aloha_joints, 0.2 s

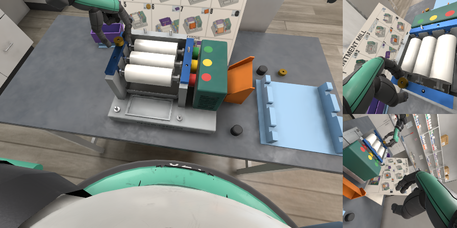R joints 91 87 -71 110 132 -57 -74, 473 -272 1123, 46 20 -87, 10 96 27, 33, tips 15 23 125, 23 71 125, 6 71 125, -10 40 66, -22 39 60. L joints 80 78 -72 120 92 -57 -4, 451 222 998, -1 0 -100, -71 71 1, 38, tips 12 -18 124, 24 -71 125, 7 -71 125, -10 -41 64, -22 -40 57. Torso joints 267. Base. Head 9 60. Camera 107 11 1298, 41 8 -91, 15 -99 -1
[1.392, 1.364, -1.251, 2.097, 1.604, -1.003, -0.076, 0.39, 0.012, -0.018, 0.124, 0.024, -0.071, 0.125, 0.007, -0.071, 0.125, -0.010, -0.041, 0.064, -0.022, -0.040, 0.057, 1.581, 1.522, -1.238, 1.916, 2.300, -0.999, -1.289, 0.35, 0.015, 0.023, 0.125, 0.023, 0.071, 0.125, 0.006, 0.071, 0.125, -0.010, 0.040, 0.066, -0.022, 0.039, 0.060, 0.267, 0.000, 0.000, 0.000, 0.152, 1.047]

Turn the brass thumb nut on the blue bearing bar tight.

[1.392, 1.365, -1.252, 2.096, 1.604, -1.003, -0.078, 0.33, 0.014, -0.023, 0.124, 0.024, -0.069, 0.125, 0.007, -0.071, 0.125, -0.010, -0.040, 0.065, -0.021, -0.039, 0.059, 1.582, 1.521, -1.238, 1.916, 2.299, -0.999, -1.287, 0.35, 0.014, 0.023, 0.125, 0.023, 0.071, 0.125, 0.006, 0.071, 0.125, -0.010, 0.040, 0.065, -0.021, 0.039, 0.060, 0.267, 0.000, 0.000, 0.000, 0.151, 1.046]
